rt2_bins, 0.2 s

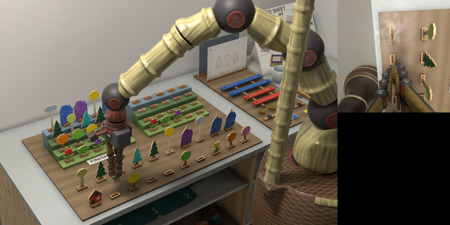R 200 620 113, -1 1 -100, 95 33 0, 3. Base. Camera -1031 849 1155, 80 -26 -55, -28 -96 4

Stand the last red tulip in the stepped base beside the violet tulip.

0 146 108 150 128 128 128 255 128 128 128
